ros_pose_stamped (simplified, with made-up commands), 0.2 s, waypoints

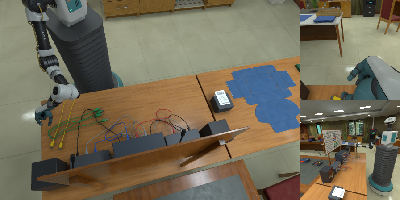R 446 -536 197, 42 -45 -79, -73 -68 0, 15, tips 15 26 124, 15 68 125, 6 43 74, -10 40 66, -21 40 59. Base. Camera 1041 -428 1231, -27 37 -89, 70 71 8
pose: {position: {x: 0.4456, y: -0.5358, z: 0.1971}, orientation: {x: 0.867, y: -0.377, z: 0.298, w: 0.130}}
gripper: {position: 0.0146}
thumb: {thumb_x: 0.0152, thumb_y: 0.0261, thumb_z: 0.1241}
index: {index_x: 0.0154, index_y: 0.0680, index_z: 0.1250}
middle: {middle_x: 0.0062, middle_y: 0.0433, middle_z: 0.0737}
ring: {ring_x: -0.0096, ring_y: 0.0400, ring_z: 0.0659}
little: {little_x: -0.0210, little_y: 0.0395, little_z: 0.0591}
base: {forward: 0.0000, left: 0.0000, turn_left: 0.000}

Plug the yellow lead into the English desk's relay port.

pose: {position: {x: 0.4461, y: -0.5357, z: 0.1968}, orientation: {x: 0.867, y: -0.377, z: 0.298, w: 0.130}}
gripper: {position: 0.0144}
thumb: {thumb_x: 0.0152, thumb_y: 0.0263, thumb_z: 0.1241}
index: {index_x: 0.0149, index_y: 0.0683, index_z: 0.1248}
middle: {middle_x: 0.0061, middle_y: 0.0435, middle_z: 0.0740}
ring: {ring_x: -0.0097, ring_y: 0.0399, ring_z: 0.0658}
little: {little_x: -0.0212, little_y: 0.0395, little_z: 0.0589}
base: {forward: -0.0087, left: -0.0108, turn_left: 0.000}
